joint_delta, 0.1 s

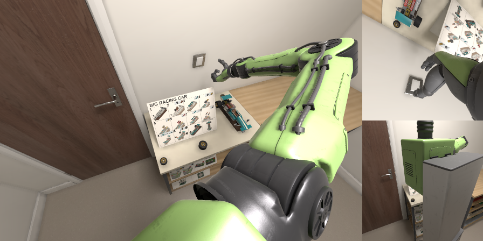R joints -38 102 76 6 -58, 547 -650 368, 95 -31 1, 7 20 -98, 70, tips 15 7 125, 24 91 126, 6 92 125, -10 40 66. Torso joints 843. Base. Head -38 52. Camera 109 -47 791, 48 -38 -79, -61 -79 0

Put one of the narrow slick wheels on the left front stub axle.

R499546521527625486t500509500i500493500m500491500r500500500 B500500500
